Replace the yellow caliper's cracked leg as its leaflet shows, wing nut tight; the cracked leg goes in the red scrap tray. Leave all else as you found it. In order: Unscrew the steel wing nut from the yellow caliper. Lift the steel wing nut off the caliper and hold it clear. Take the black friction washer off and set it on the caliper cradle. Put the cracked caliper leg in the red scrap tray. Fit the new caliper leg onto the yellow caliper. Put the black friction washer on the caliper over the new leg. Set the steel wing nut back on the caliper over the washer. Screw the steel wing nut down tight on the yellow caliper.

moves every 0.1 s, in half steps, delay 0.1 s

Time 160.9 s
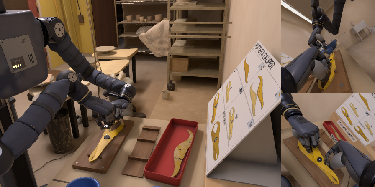C524 R464618439501600500600499504002t516534624i516558625m507545562r490543556l478542550e408593366 L465629457481572433520569569000t521456580i517453624m506457575r490460567l478461560e425604557

R498520501 L498512496i500499500
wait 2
R502500499
hold
Li500499500
R502502499
R502504499501500502500
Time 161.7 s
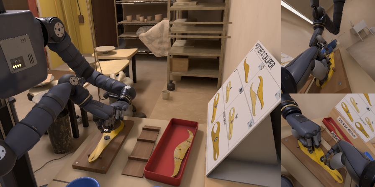C524 R464622440500600500600500499002t516534624i516558625m507545562r490543556l478542550e407595368 L465631456481572433520570569000t521456580i517452624m506457575r490460567l478461560e425605556

R501508497 Li499499500
R501508497
R500508500
R500508500
R500510500
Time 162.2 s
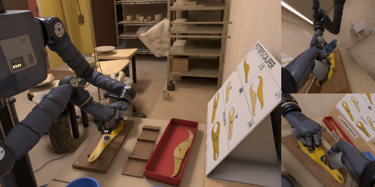C524 R464624440500600500600500499002t516534624i516558625m507545562r490543556l478542550e406595368 L465631456481572433520570569000t521456580i517452624m506457575r490460567l478461560e425605556

R502510499
R502510499 Li499498500
R502508499
R500506500t500505499i501495499
R500504500t501500500i500500501
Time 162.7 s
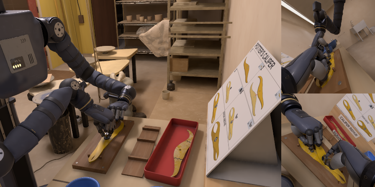C524 R464627440500600500600500499002t516534624i516558625m507545562r490543556l478542550e405596368 L465631456481572433520570569000t521456580i517452624m506457575r490460567l478461560e425605556

Rt501499500i500501500
Rt501497500i500502500
Rt500497500i499503499
hold
Rt500498500i500503500m500499503r500498502l500499502
